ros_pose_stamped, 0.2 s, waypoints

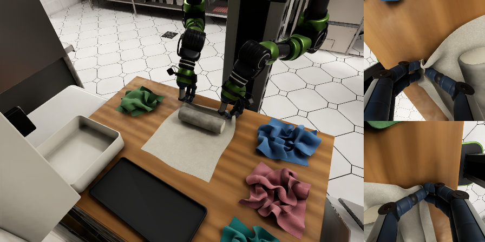R 381 -103 15, -1 0 -100, -100 1 1, 0, tips 0 -4 141, 12 6 144, -12 6 144. L 388 87 15, -2 2 -100, 85 -53 -2, 8, tips 0 11 142, 12 -15 144, -12 -13 144. Base. Camera 960 251 600, -57 -39 -72, -50 87 -7
right_pose: {position: {x: 0.3811, y: -0.1034, z: 0.0152}, orientation: {x: 0.704, y: -0.710, z: -0.005, w: 0.004}}
right_gripper: {position: 0.0000}
right_thumb: {thumb_x: 0.0000, thumb_y: -0.0044, thumb_z: 0.1405}
right_index: {index_x: 0.0115, index_y: 0.0063, index_z: 0.1436}
right_middle: {middle_x: -0.0115, middle_y: 0.0057, middle_z: 0.1436}
left_pose: {position: {x: 0.3880, y: 0.0871, z: 0.0146}, orientation: {x: -0.874, y: -0.486, z: 0.003, w: 0.011}}
left_gripper: {position: 0.0084}
left_thumb: {thumb_x: 0.0000, thumb_y: 0.0114, thumb_z: 0.1425}
left_index: {index_x: 0.0115, index_y: -0.0151, index_z: 0.1444}
left_middle: {middle_x: -0.0115, middle_y: -0.0131, middle_z: 0.1441}
base: {forward: 0.0000, left: 0.0000, turn_left: 0.000}

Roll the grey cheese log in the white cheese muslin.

right_pose: {position: {x: 0.3810, y: -0.1035, z: 0.0138}, orientation: {x: 0.704, y: -0.710, z: -0.005, w: 0.005}}
right_thumb: {thumb_x: 0.0000, thumb_y: 0.0104, thumb_z: 0.1321}
right_index: {index_x: 0.0115, index_y: -0.0075, index_z: 0.1367}
right_middle: {middle_x: -0.0115, middle_y: -0.0074, middle_z: 0.1373}
left_pose: {position: {x: 0.3882, y: 0.0873, z: 0.0121}, orientation: {x: -0.874, y: -0.486, z: 0.006, w: 0.015}}
left_gripper: {position: 0.0044}
left_thumb: {thumb_x: 0.0000, thumb_y: 0.0079, thumb_z: 0.1419}
left_index: {index_x: 0.0115, index_y: -0.0111, index_z: 0.1444}
left_middle: {middle_x: -0.0115, middle_y: -0.0111, middle_z: 0.1440}
base: {forward: 0.0001, left: -0.0001, turn_left: 0.000}
